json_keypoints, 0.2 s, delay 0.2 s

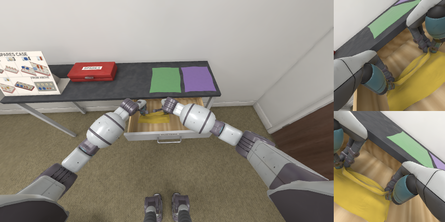R 674 -10 709, -1 0 -100, 100 8 -1, 0, tips 19 46 154, 30 64 155, 5 66 155. L 671 163 708, -1 0 -100, -99 16 1, 0, tips 22 -43 154, 30 -61 154, 5 -58 153. Base. Head -2 56. Camera 161 -3 1476, 56 -2 -83, -4 -100 0
{"right": {"points": [675.3, -9.2, 829.1, 663.7, -10.3, 709.3, 683.7, -8.8, 709.0], "thumb": [18.6, 45.9, 153.6], "index": [29.7, 63.8, 154.8], "middle": [5.4, 65.5, 155.1]}, "left": {"points": [672.1, 163.0, 828.2, 660.8, 164.6, 708.4, 680.5, 161.5, 708.1], "thumb": [22.2, -42.9, 153.8], "index": [30.5, -61.1, 154.5], "middle": [4.6, -57.8, 153.2]}, "base": [0.0, 0.0, 0.000], "head": [-0.036, 0.978]}

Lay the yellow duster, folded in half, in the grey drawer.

{"right": {"points": [665.5, -9.5, 818.6, 653.9, -10.6, 698.7, 673.8, -9.1, 698.4], "thumb": [25.2, 81.8, 138.3], "index": [28.6, 42.1, 144.6], "middle": [6.6, 53.3, 148.9]}, "left": {"points": [661.8, 163.1, 818.1, 650.6, 164.8, 698.2, 670.4, 161.7, 697.9], "thumb": [25.1, -78.6, 138.8], "index": [28.0, -39.2, 144.1], "middle": [6.6, -49.9, 148.9]}, "base": [0.1, 0.0, 0.000], "head": [-0.037, 0.977]}
